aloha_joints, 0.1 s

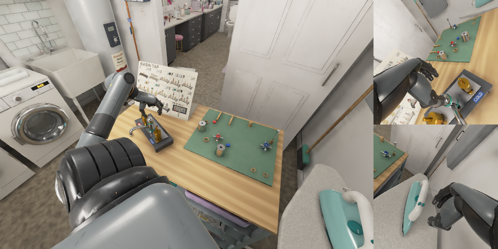R joints 12 46 -12 130 37 -87 30, 526 -238 1109, 0 0 -100, 98 18 0, 34, tips 17 21 123, 26 72 125, 6 72 125, -15 72 121. L joints -25 40 54 103 77 -87 -45, 296 636 1045, 3 -1 -100, -97 25 -4, 54, tips 17 -12 124, 27 -82 125, 6 -83 124, -13 -40 67. Torso joints 789. Base. Head 54 45. Camera 97 66 1546, 42 57 -71, 81 -59 0
[-0.429, 0.700, 0.939, 1.796, 1.351, -1.521, -0.784, 0.57, 0.017, -0.012, 0.124, 0.027, -0.082, 0.125, 0.006, -0.083, 0.124, -0.013, -0.040, 0.067, 0.211, 0.805, -0.213, 2.274, 0.640, -1.510, 0.520, 0.36, 0.017, 0.021, 0.123, 0.026, 0.072, 0.125, 0.006, 0.072, 0.125, -0.015, 0.072, 0.121, 0.789, 0.000, 0.000, 0.000, 0.938, 0.787]

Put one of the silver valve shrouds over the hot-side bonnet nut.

[-0.365, 0.712, 0.827, 1.833, 1.280, -1.471, -0.682, 0.59, 0.017, -0.010, 0.123, 0.027, -0.083, 0.125, 0.006, -0.084, 0.124, -0.013, -0.040, 0.066, 0.213, 0.805, -0.214, 2.272, 0.640, -1.510, 0.520, 0.36, 0.017, 0.021, 0.124, 0.026, 0.073, 0.125, 0.006, 0.072, 0.124, -0.015, 0.072, 0.121, 0.789, 0.000, 0.000, 0.000, 0.940, 0.787]
